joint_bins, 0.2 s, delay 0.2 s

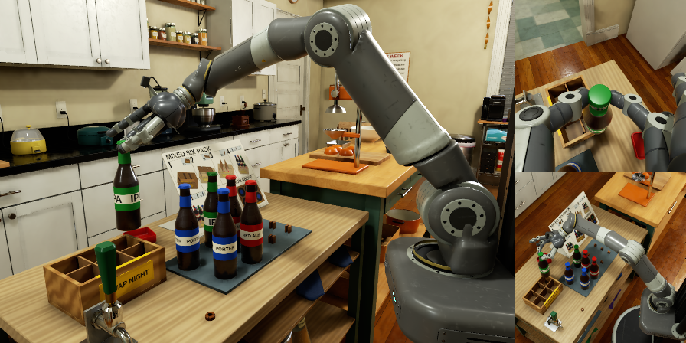R joints 4 31 -28 78 49 79 -25, 793 -87 339, 62 52 -59, 64 -77 -1, 19, tips 0 -24 175, 30 99 175, 0 19 178, -30 99 175. Torso joints 670. Base. Camera 279 697 475, 22 -95 -23, -98 -22 -1

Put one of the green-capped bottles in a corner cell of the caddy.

125 128 129 132 131 122 129 8 128 128 128 128 128 128 128 128 128 128 128 128 128 128 128 128
